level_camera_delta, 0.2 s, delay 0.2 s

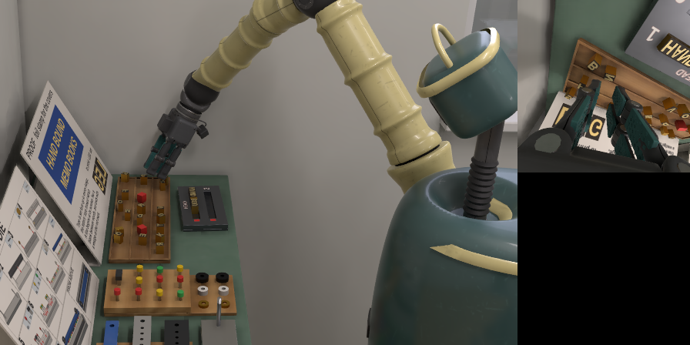R -200 926 1921, -45 88 -14, 30 0 -95, 21. Base. Camera 997, 2 43 90, 100 -5 0

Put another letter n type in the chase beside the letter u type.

R499518501500500500500 B500500500
